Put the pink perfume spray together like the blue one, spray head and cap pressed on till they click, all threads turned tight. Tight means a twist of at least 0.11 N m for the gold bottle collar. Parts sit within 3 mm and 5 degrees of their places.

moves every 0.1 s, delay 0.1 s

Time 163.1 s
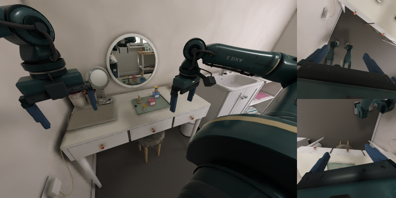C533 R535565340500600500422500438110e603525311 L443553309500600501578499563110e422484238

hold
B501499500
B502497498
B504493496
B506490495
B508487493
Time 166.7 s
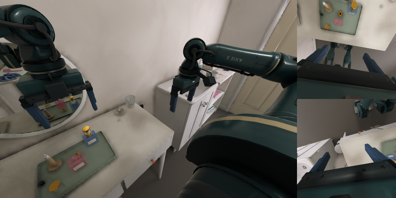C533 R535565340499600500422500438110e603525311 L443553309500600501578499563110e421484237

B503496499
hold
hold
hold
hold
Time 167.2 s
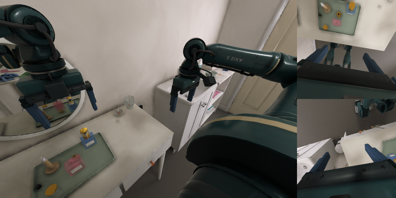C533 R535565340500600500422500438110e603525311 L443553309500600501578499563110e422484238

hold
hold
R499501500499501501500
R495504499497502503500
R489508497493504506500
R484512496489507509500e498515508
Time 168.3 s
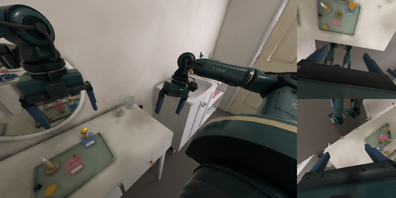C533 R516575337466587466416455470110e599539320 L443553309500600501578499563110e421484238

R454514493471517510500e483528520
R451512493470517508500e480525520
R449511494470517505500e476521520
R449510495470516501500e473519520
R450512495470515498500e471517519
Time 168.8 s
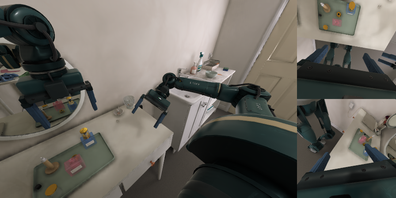C533 R491582333443557441420444523110e590551329 L443553309500600501578499563110e422484238

R452514496472514495500e471514517
R455515496475513493500e469512516
R460516497478512491500e471507514
R464517497481511490500e473504512
R469516498484509490500e475503510
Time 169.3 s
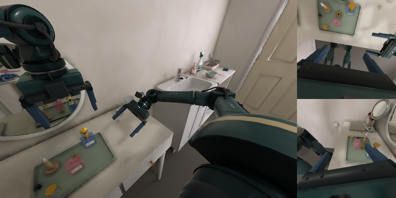C533 R466590331433533434426476563110e573558338 L443553309500600501578499563110e422484238

R476515499488507491500e480502507
R481512500491506493500e485500505
R486509500494505495500e488499504
R492506500496503496500e494499502
R497503499e497499501
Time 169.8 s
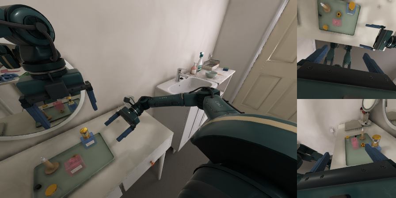C533 R455597331429529436432499574110e562559342 L443553309500600501578499563110e422484238

hold
hold
R497506499500500500460 L493505500500500500460
R493513498500500500460 L485510500500500500460
R487521496501500500460 L474516500500500500460
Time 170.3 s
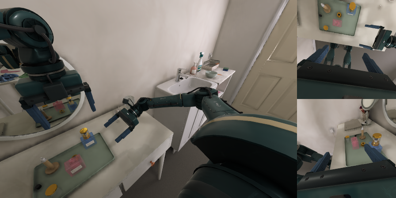C533 R453599330429529436433500574102e560560343 L441554309500600501578499563102e421484238

R485525494501500500463 L466522500500500500460
R487522495 L460526500500500500460e472519499
R491515497500501500500 L458527500500500500460e470523499
R496507499 L457527500500500500460e469526499
R499502500 L458527500500500500468e472526499
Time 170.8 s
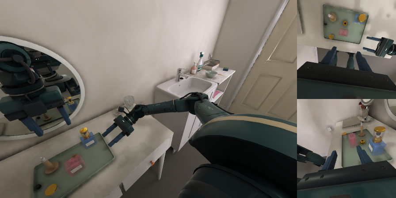C533 R447609328429530436433500574061e554566343 L421567309500600501578499563057e408492238

L457528500e473528498
L457527500e476528498
L459528500e477531498
L461531500e482530500
L465536500e487527502
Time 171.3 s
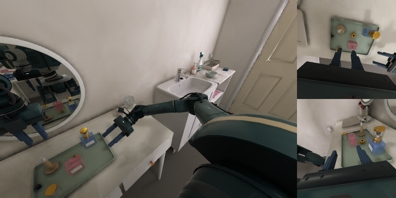C533 R447609328429530436433500574061e553566343 L397583309501600500578499563030e393509236

L472540500e487532503
L481542500500500501500e490531505
L488541500
L495531500
L499520500500500500500
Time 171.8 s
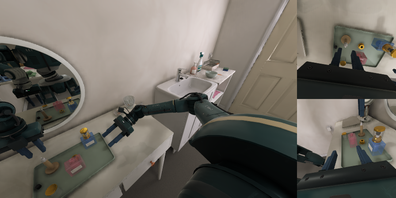C533 R447609328429530436433500574061e553566343 L385605309500600500578500563030e388525238

L500510500
hold
hold
hold
hold
L499506500
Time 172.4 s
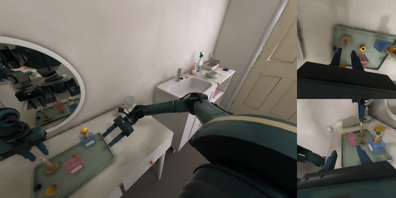C533 R447609328429530436433500574061e553566343 L385609309500600500578500563030e387528239

L498513500
L497516500
L498514500
L499508500
hold
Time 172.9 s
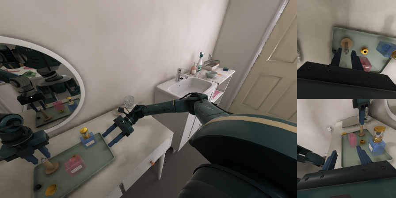C533 R447609328429530436433500574061e553566343 L384615309500600500578500563030e387531240

hold
L500500500500500500470
hold
hold
hold
hold
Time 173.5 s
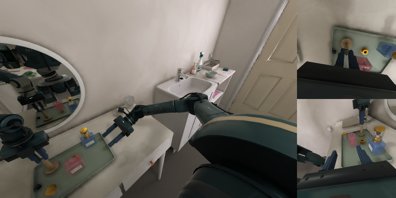C533 R447609328429530436433500574061e553566343 L384615309500600500578500563011e387532240

hold
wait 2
R495503498 L500494500
R488508496 L500485500
R479513493 L500474500
R471518490 L500465500
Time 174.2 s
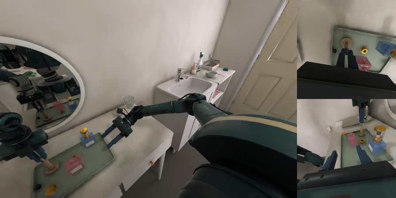C533 R445611328429530436433500574061e551568343 L384612309500600500578500563010e387530239

R469519489 L501459500
R471519490 L505458500e504477495
R477514493 L518467500e506478497
R485509495 L532480500e507482501
R493505498 L540496501
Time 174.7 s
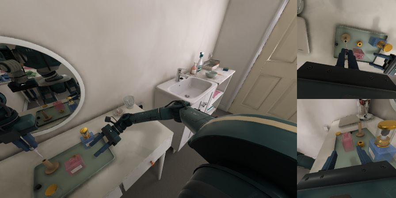C533 R429620323429530436433500574061e535575340 L388592309500600500578500563010e388519236

L542509501
L540514500
L536513500
L526510500
L517506500
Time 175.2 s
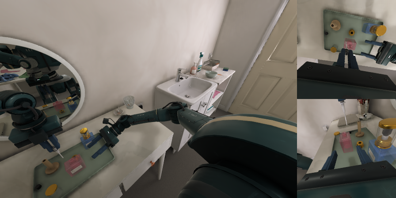C533 R428622322429530436433500574061e534576340 L411596309500600500578500563010e393517241

L508503500
hold
hold
hold
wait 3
L500505500
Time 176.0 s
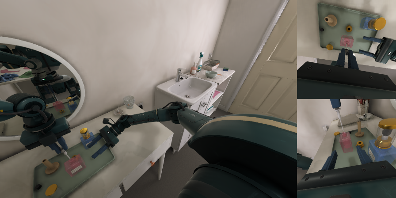C533 R428622322429530436433500574061e534576340 L414597309500600500578500563010e393517242

L501511500
L501516500
L501519500e502507506
L500521500
L500521500
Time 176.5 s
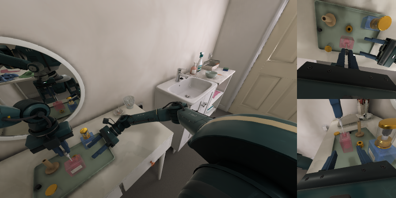C533 R428622322429530436433500574061e534576340 L414603309500600500578500563010e393519244

L500518500
L500514501
L500513500
L500511500
L500506500
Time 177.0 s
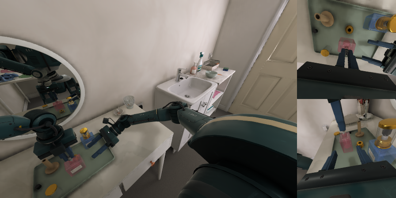C533 R428622322429530436433500575061e534576340 L414614309500600500578500563010e393525246

hold
hold
L500500500500500500510
hold
hold
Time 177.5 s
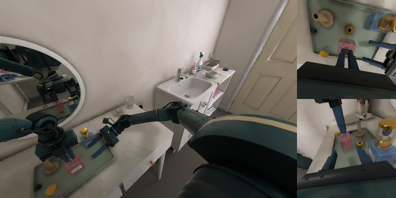C533 R428622322429530436433500574061e534576340 L414614309500600500578500563015e393525246

hold
L500495500500499500500
L500487500500496500500
L495484505500492500523
L487487515500487500500
